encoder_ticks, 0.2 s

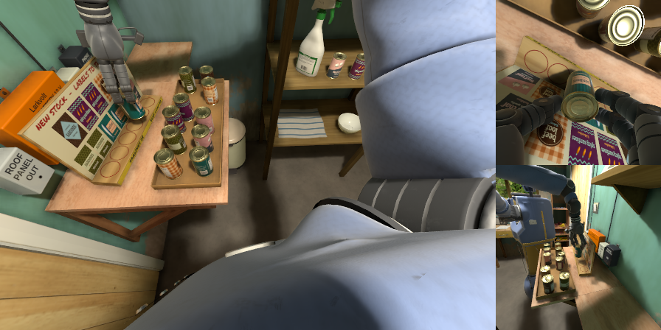R joints 121 18 -108 105 -62 26 3, 710 93 149, 0 20 -98, -100 3 0, 44, tips 0 -33 176, 15 33 177, -15 34 178. Torso joints 549. Base. Camera 119 -32 501, 49 -23 -84, -42 -91 0
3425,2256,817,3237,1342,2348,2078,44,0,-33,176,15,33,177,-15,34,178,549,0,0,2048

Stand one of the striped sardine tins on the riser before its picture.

3412,2246,822,3243,1348,2324,2132,29,0,-14,170,15,18,174,-15,18,174,548,0,0,2048
